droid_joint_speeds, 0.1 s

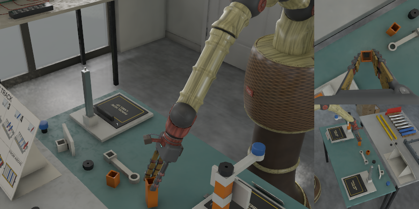R joints -31 58 22 60 -26 25 -125, 748 367 108, 35 -1 -94, -3 -100 0, 35. Torso joints 353. Base. Camera 1010 1295 1050, -24 -80 -55, -96 28 1

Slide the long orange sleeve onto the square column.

[0.00, -0.14, 0.00, 0.11, 0.03, 0.03, -0.04, 1.00, 0.000, 0.000, 0.000, 0.00]
